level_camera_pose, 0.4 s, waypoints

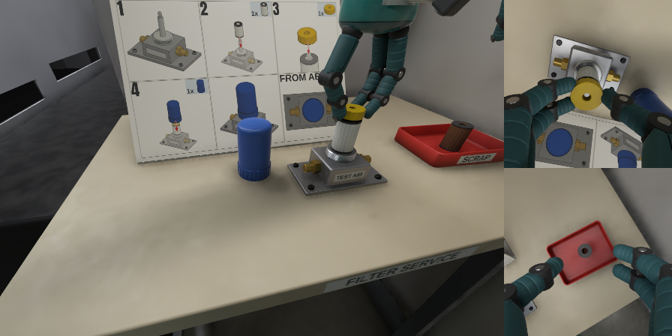R 393 19 357, 11 92 38, 96 -1 -28, 52, tips 0 -35 145, 12 34 147, -12 34 146. L 137 104 292, 1 100 0, -90 1 -43, 24, tips 0 21 145, 12 -20 146, -12 -20 145. Base. Head 0 35. Camera 221, 0 58 82, 100 0 0
R598505339511592538596499472052t500500500i500500500m500500500 L534526323501600500410501457024t500500500i500500500m500500500 B500500500 E500500

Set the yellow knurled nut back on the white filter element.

R598505340511592538596499472052 L534526324501600500409500542009t500485495i500511496m500510497
